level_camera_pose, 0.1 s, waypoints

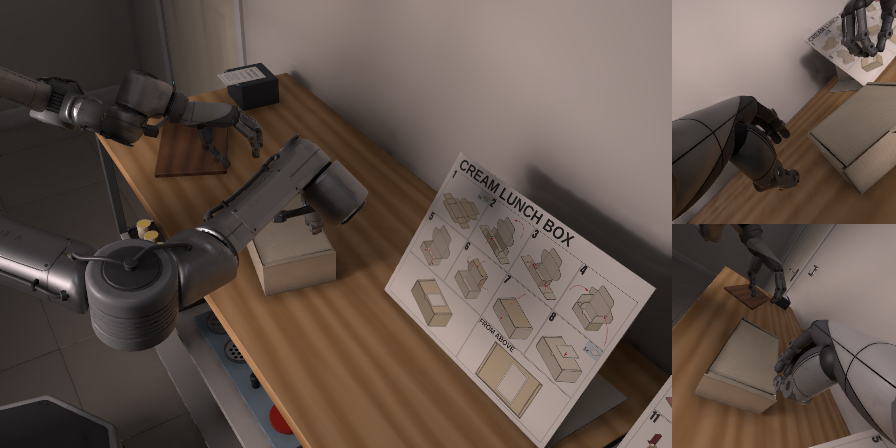R -35 762 1002, -3 97 25, -14 -25 96, 5, tips 17 42 132, 24 62 134, 6 64 134, -11 65 131. L -195 766 1239, 39 92 5, -91 39 -10, 50, tips 13 -17 134, 25 -84 135, 6 -84 135, -12 -84 131. Base. Camera 920, 0 60 80, 100 0 0
R491691500497597525486475596005t500500500i500500500m500500500r500500500 L451691560539592505409539490050t500500500i500500500m500500500r500500500 B500500500

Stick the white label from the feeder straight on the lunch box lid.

R492691500497597525486474596008t499503499i500498499m500498500 L451689572541591504409542491042t501496500i500504500m500504500r500504500 B500499500
